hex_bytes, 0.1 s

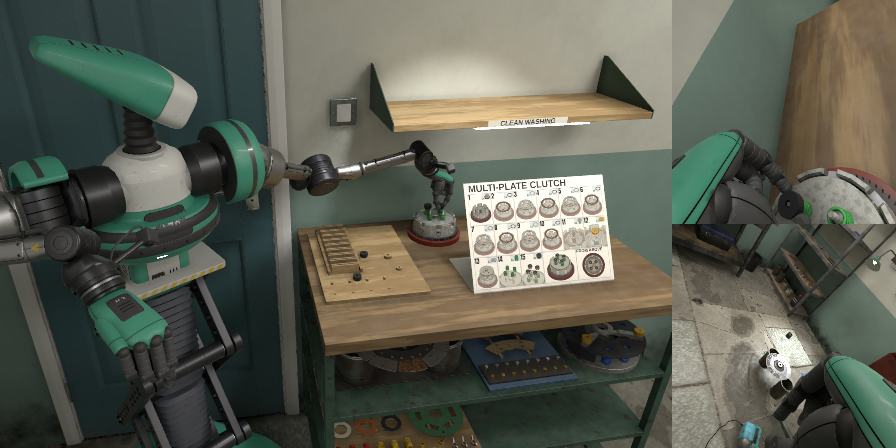R -252 523 567, 10 99 -9, 80 -13 -58, 5, tips 15 32 125, 16 61 126, 7 43 74, -10 40 66, -21 39 59. L 344 699 1560, -1 100 0, -77 -1 -64, 14, tips 20 -26 124, 16 -64 125, 7 -45 63, -10 -42 56, -22 -42 51. Base. Camera 801, 0 44 90, 100 0 0

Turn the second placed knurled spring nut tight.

800800800800800800F278008008008008008008008008008008008008008008007F38048038027E7643D93800800800800800800800800800800800800800800800800800800
